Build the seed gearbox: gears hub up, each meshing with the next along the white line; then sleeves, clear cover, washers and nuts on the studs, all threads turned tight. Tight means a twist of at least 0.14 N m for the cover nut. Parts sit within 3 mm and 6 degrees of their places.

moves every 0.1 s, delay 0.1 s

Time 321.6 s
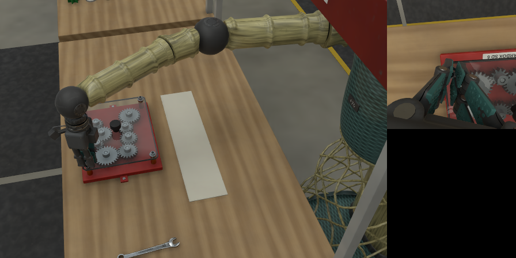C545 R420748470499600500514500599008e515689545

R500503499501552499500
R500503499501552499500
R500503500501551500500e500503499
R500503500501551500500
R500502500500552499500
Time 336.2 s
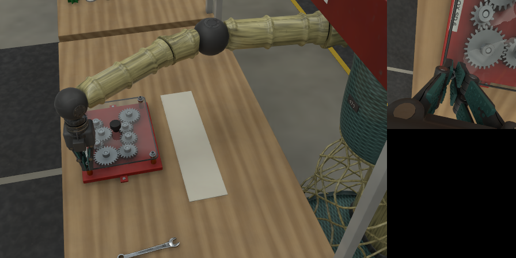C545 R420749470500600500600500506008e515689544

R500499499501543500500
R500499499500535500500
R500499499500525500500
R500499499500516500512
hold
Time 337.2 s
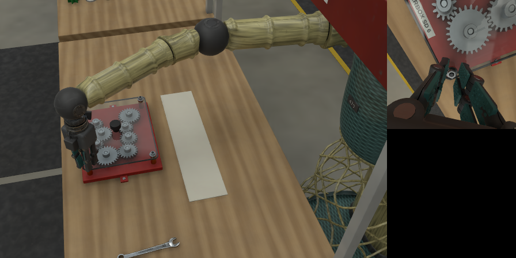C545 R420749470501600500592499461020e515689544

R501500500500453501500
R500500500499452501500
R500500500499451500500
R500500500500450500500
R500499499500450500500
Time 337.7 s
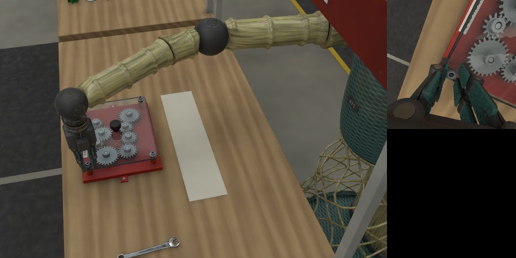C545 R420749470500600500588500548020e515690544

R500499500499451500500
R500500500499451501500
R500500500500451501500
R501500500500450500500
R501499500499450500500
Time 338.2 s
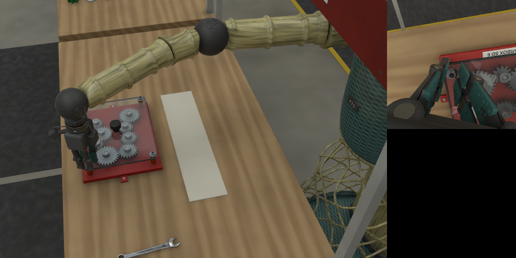C545 R420749469499600501512499599020e515690544

R500500500499451500500
R500500500500451500500
R500500499500450500500
R500499500499450501500
R501499500499451501500
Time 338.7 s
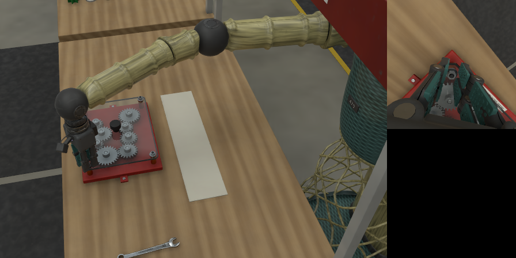C545 R420749469500600500426500567020e515690544

R500499501499451500500
R500500499500451500500
R501500499500451500500
R501499500500450500500
R500499501499450500500
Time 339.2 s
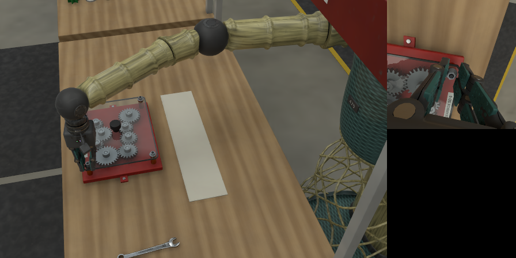C545 R420749469500600500402500480020e515690545

R500500499499451500500
R500500499500451501500
R500499500500452501500
R500499501499455500500
R500500500499465500500
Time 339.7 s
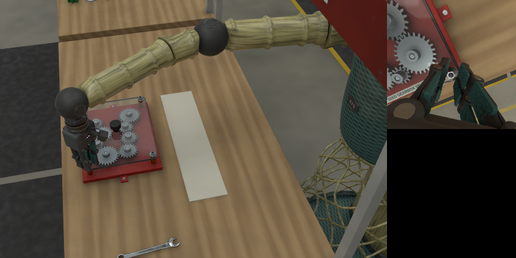C545 R420749470500600499458500409020e515690545

R500500499500476500480e501505499
R500499499500488500500
R501500500500496500500
hold
hold
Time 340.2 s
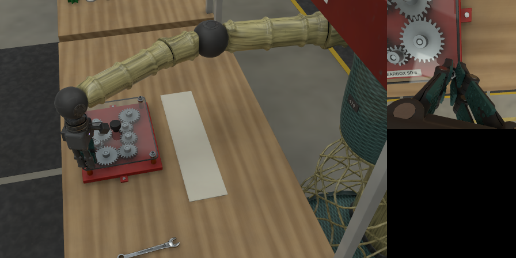C545 R420749470500600499488499401008e515692545

hold
hold
R500500499500506500500
R500500499500513500500
R500500499500521500500
R500500499501530500500
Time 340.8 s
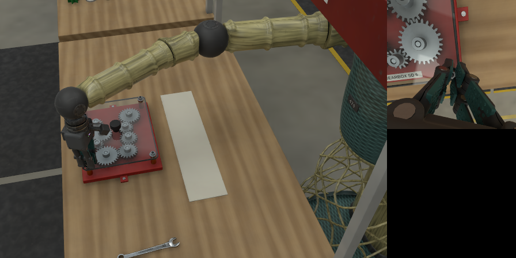C545 R420749470500600499481499402008e515692545

R500500499501539500500
R500500499500546500500
R500500499500549500500
R500500499500550499500
R500500499500549499500
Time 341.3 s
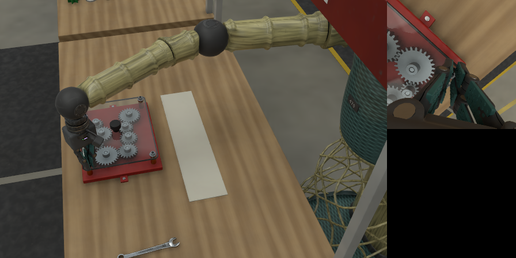C545 R420749470500600500417499444008e515691545

R500500499501549500500
R500500499501550500500
R500500499500550500500
R500500499500549500500
R500500499501549499500
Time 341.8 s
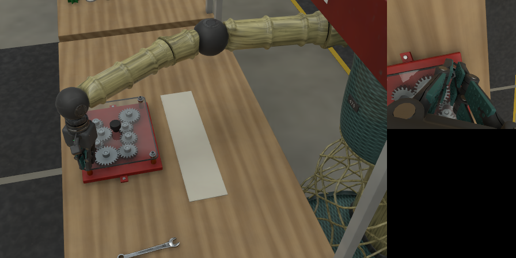C545 R420749470499600500406499535008e515691545

R500500499501549499500
R500500499500550500500
R500500499500550500500
R500500500501549500500
R500500499501549500500
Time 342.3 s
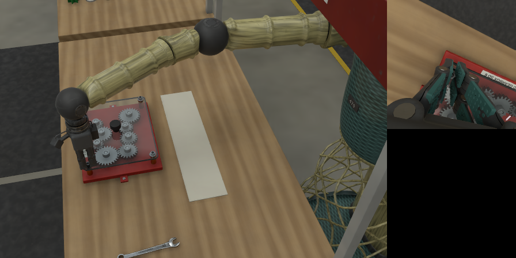C545 R420749470499600500473500596008e515690545

R500500499500550500500
R500500499500550499500
R500500500500549499500e500502498
R500500499500549500500
R500500499501550500500
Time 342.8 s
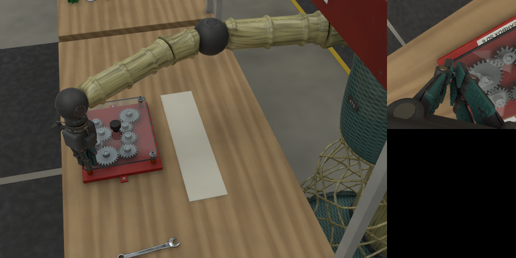C545 R420749470500600500562500578008e515690544

R500500499501550499500
R500500499500549499500
R500500499500549500500
R500500499501548500500
R500500499501543500500
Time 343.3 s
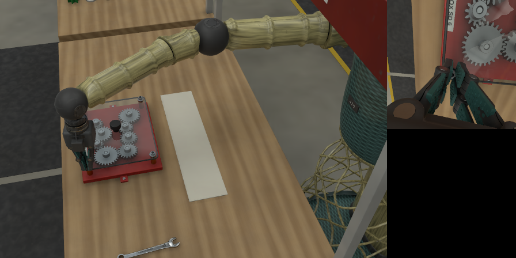C545 R420749470500600500600500495008e515689544

R500500499500535500500
R500500499500525500500
R500500499500516499512
R500500499500506500500
R500500500500497500500
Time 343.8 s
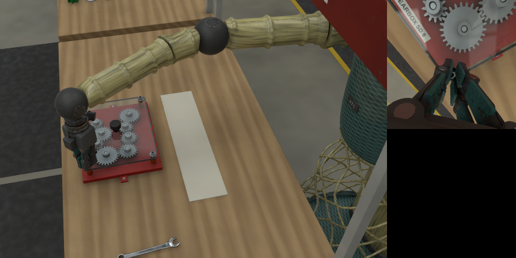C545 R420749469501600500580499440014e515689543

R500499501500488500500
R500500500500479500500
R500500500500468500500
R501500500500458500500e501503502
R501499500499453500500
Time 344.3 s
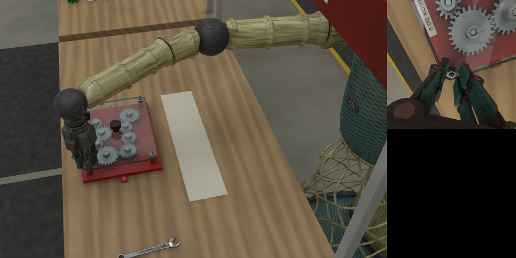C545 R420750469501600500595499467020e515689543

R500500500499452500500
R500500500499451501500
R500500499499450501500
R500499500500450500500
R500500500500451500500
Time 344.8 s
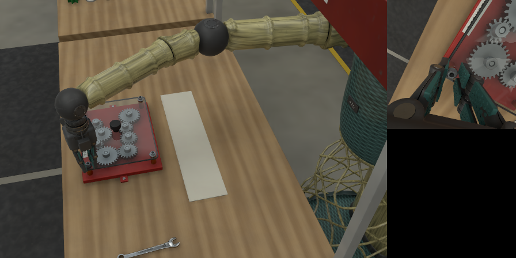C545 R420750469500600500588500548020e515690544

R500500500499451501500
R500500500499451501500
R501500500500451500500
R501500500500450500500
R500500500499450500500
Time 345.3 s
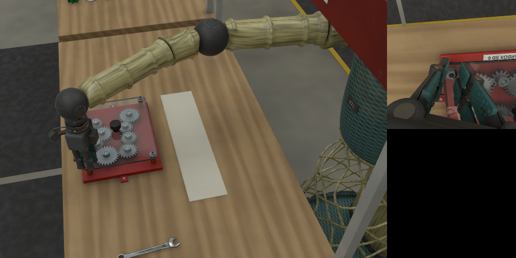C545 R420750470500600500504500600020e515690544

R500499500499451500500
R500499500500451501500
R500500499500450501500
R500500500499450500500
R501500500499451500500
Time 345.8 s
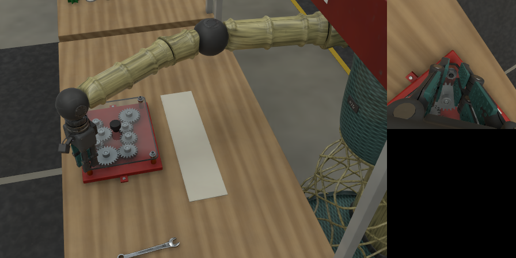C545 R420750469499600500421499561020e515690545

R500499500500451500500
R500499500500451500500
R501499499499451500500
R501500500499450500500
R500500500500450501500
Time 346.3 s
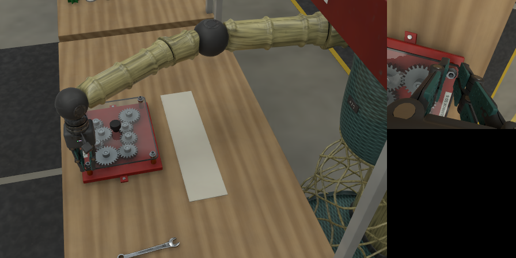C545 R420750469500600499404500472020e515691545

R500500499500451501500
R500499499499452500500
R500499500499456500500
R500500501500465500500
R500500500500476500480
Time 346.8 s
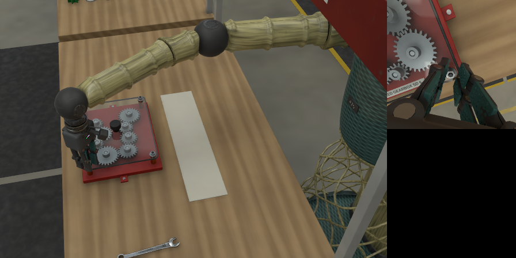C545 R420749469500600499464499407020e515691545

R501500499500487500500
hold
hold
hold
hold
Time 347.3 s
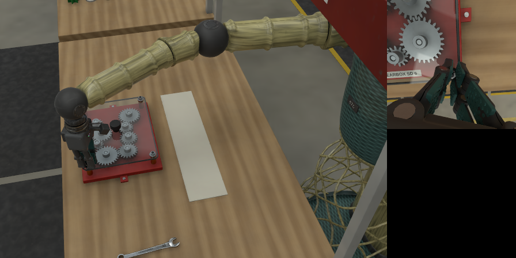C545 R420750470501600500487500401008e515691544

R500499499500506500500
R500499500500513500500
R500499499500521500500
R500499499500530500500
R500499499501539500500
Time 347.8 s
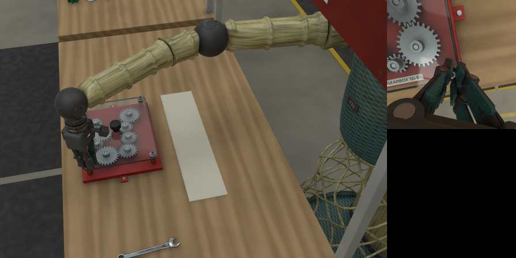C545 R420750470501600499473500404008e515691545

R500499499501546500500e500503500
R500499499500548500500
R500499499500549500500
R500499499501550500500
R500500499501550500500
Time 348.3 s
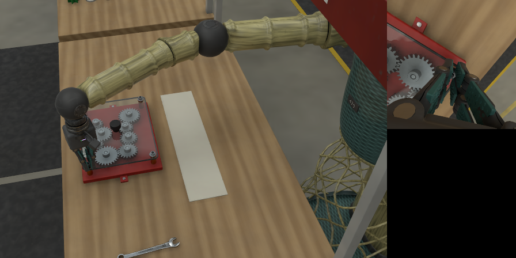C545 R420750470500600499408500460008e515692545

R500500499500550500500
R500500499500550500500
R500500499500549500500
R500500499501549499500
R500500499501549499500
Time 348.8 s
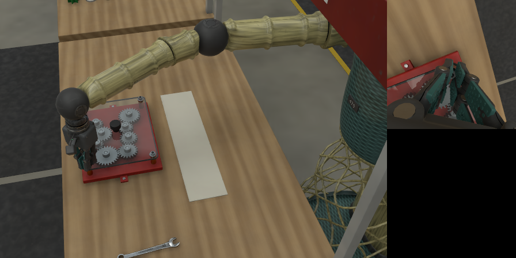C545 R420750470499600500414499552008e515691545

R500500499501550500500
R500500500500550500500
R500500500500549500500
R500500500501549500500
R500500499501549499500
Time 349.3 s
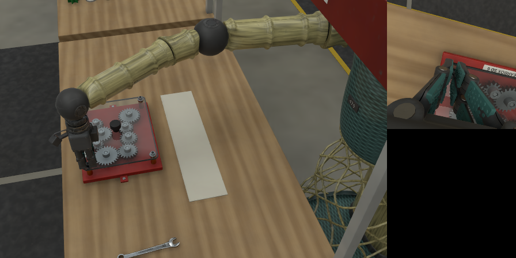C545 R420750470499600500492500600008e515690545

R500500499500550499500
R500500499500548499500
R500500500500545499500
R500500500500539499500
R500500500500532499500
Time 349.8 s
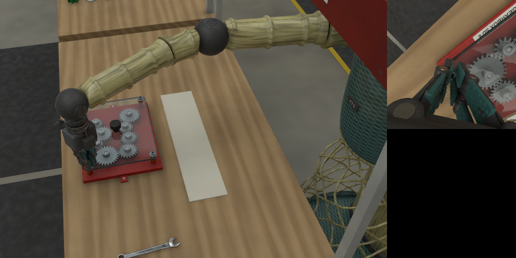C545 R420750470500600500573500568008e515690544

R500500499500526500500e499503498
R500500499500521500500
R500500499500514499500
R500500500500507499500
R500500499500503500500
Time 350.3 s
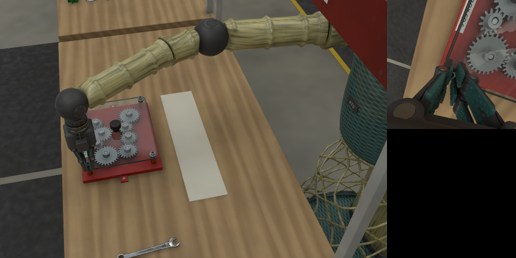C545 R420750470500600500595500531008e515690544

R500500500500502500500
R500500500500502500500
R500500499500503500500
hold
hold
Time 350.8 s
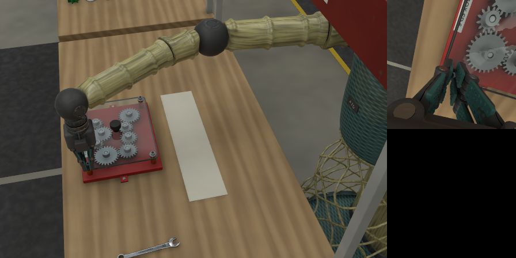C545 R420750470500600500597500526008e515690544

R500500499500501500512
hold
hold
hold
hold
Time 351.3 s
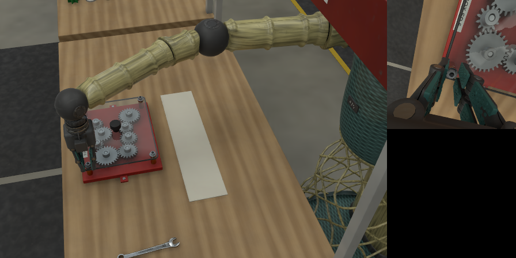C545 R420750469500600500597500525020e515690544

hold
R500498500
R500493500
R501485501500500500540
R504472502500498500500
R509461504500495500540
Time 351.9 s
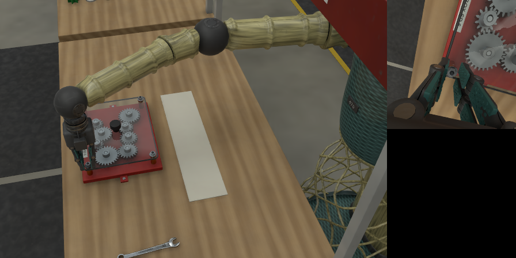C545 R420747470500600500597500525022e515688544

R519457508500489500540
R528459511500483500527
R533461515500480499500
R535464515500479499500
R534467514500480499500e502487537
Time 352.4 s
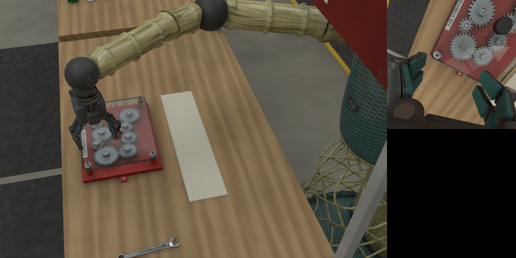C545 R432725474499600501588500547090e515676562

R530472512500483499500
R521481509500488499500
R513489505500492498500
R505495501
R501499500500499499500
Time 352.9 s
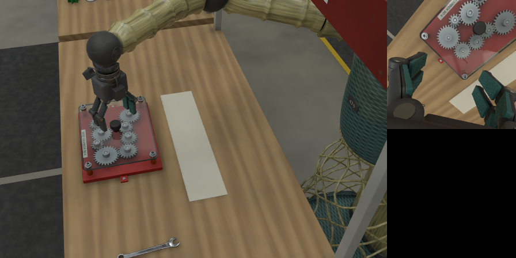C545 R445713480499600500572500569090e516670577

hold
hold
hold
hold
hold
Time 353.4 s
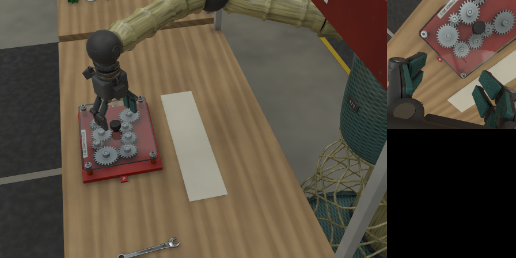C545 R445712480500600500572500570090e516670577

hold
hold
hold
hold
hold
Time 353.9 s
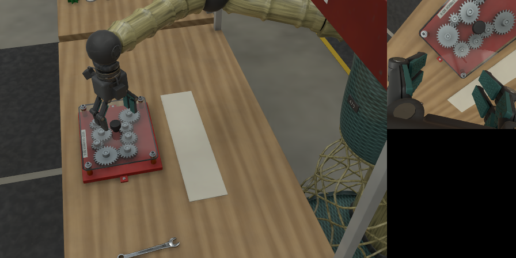C545 R445712480500600500572500570090e516670577

done
